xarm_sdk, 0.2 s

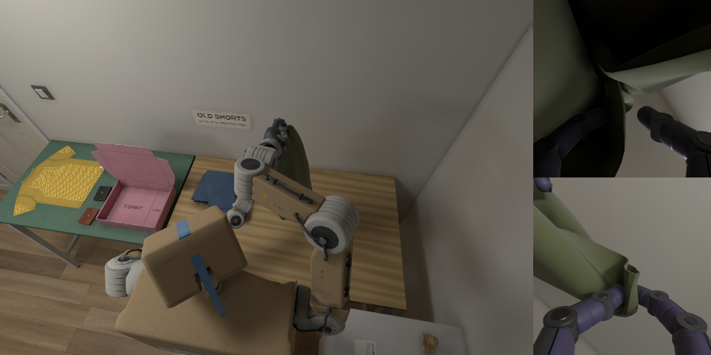R 478 -113 1500, 90 -13 -42, 44 37 82, 1, tips 0 -4 145, 0 14 147. L 477 -73 1346, 27 -49 83, 88 47 -1, 27, tips 0 22 146, 0 -22 146. Base. Camera -172 -202 2144, 58 14 -80, 18 -98 -5
right.set_servo_cartesian([478.2, -113.3, 1499.9, 117.2, 22.6, 93.0])
right.set_gripper_position(5)
right.move_thumb(0.0, -3.6, 145.2)
right.move_index(0.0, 13.7, 147.4)
left.set_servo_cartesian([477.2, -72.6, 1346.0, -0.5, 34.0, -62.3])
left.set_gripper_position(185)
left.move_thumb(0.0, 22.3, 146.2)
left.move_index(0.0, -21.7, 146.2)
base.move(0.0, 0.0, 0.0)

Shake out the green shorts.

right.set_servo_cartesian([478.0, -113.0, 1500.4, 117.2, 22.7, 92.9])
right.set_gripper_position(0)
right.move_thumb(0.0, 25.3, 125.0)
right.move_index(0.0, -32.1, 114.3)
left.set_servo_cartesian([477.1, -72.4, 1345.7, -0.5, 34.0, -62.3])
left.set_gripper_position(130)
left.move_thumb(0.0, 17.3, 146.2)
left.move_index(0.0, -17.7, 146.2)
base.move(0.2, 0.0, 0.0)
